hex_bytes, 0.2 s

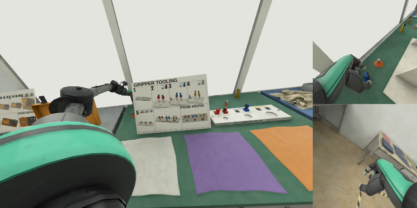R 527 304 -461, 0 100 -1, 99 0 -12, 17, tips 15 25 124, 15 69 126, 6 43 74, -10 41 66, -22 39 60. L -176 396 679, 39 89 -23, -50 0 -87, 23, tips 15 -20 124, 15 -74 126, 6 -44 75, -10 -40 66, -22 -39 59. Base. Head 49 26. Camera 1281, -7 53 85, 99 12 0

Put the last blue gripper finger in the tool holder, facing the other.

800800800800800800D2E8008008008008008008008008008008008008008008007E2804841800800800C30800800800800800800800800800800800800800800800800800800800800
